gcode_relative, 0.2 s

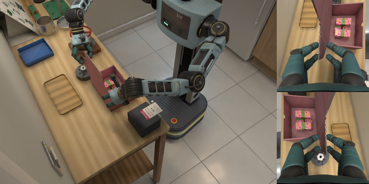R 587 -167 159, 29 53 -80, 95 -25 18, 16, tips 19 -17 131, 19 16 131, -19 16 131, -19 -16 131. L 628 113 159, 14 -58 -80, -98 2 -18, 18, tips 19 17 131, 19 -17 131, -19 -17 131, -19 17 131. Base. Camera 940 683 1070, -38 -46 -81, -75 66 -2

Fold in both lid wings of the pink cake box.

T1 G91 G1 X0.0 Y0.0 Z0.0 A0.0 B0.0 C0.0 S17.7
T2 G91 G1 X-0.3 Y-0.3 Z-0.5 A0.0 B0.0 C0.0 S17.7
